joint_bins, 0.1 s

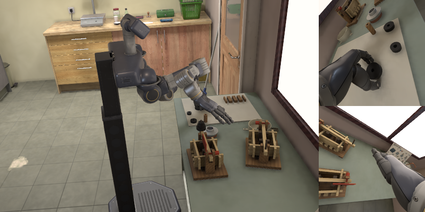R joints -9 103 65 121 -78 -99 -79, 318 -439 1143, -1 2 -100, 85 -53 -2, 28, tips 56 104 74, 27 141 100, 4 153 102, -18 144 97, -40 121 87. L joints 8 37 33 60 17 -103 -104, 506 289 805, 0 0 -100, -29 96 0, 66, tips 15 -6 124, 24 -87 125, 6 -87 125, -10 -40 66, -21 -39 60. Torso joints 610. Base. Camera -118 -1617 1908, 15 87 -48, 98 -21 -7

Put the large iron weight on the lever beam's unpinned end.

128 128 128 128 128 128 128 74 128 128 128 128 128 128 128 128 128 128 128 128 128 128 128 128 128 128 128 128 128 128 145 128 125 128 128 130 128 128 130 128 128 128 128 128 128 128 128 128 128 128
